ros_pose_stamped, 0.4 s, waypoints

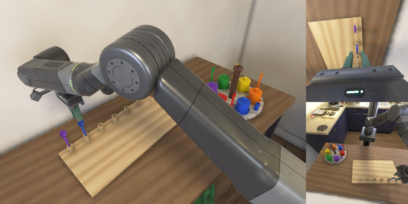R 709 306 147, 0 0 -100, 97 25 0, 24. Base. Camera 99 313 631, 68 -36 -64, -52 -85 -7
pose: {position: {x: 0.7091, y: 0.3059, z: 0.1465}, orientation: {x: 0.614, y: 0.790, z: -0.001, w: 0.002}}
gripper: {position: 0.0242}
base: {forward: 0.0000, left: 0.0000, turn_left: 0.000}

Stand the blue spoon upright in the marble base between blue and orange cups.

pose: {position: {x: 0.7092, y: 0.3061, z: 0.0797}, orientation: {x: 0.614, y: 0.790, z: -0.002, w: 0.002}}
base: {forward: -0.0001, left: 0.0000, turn_left: 0.000}
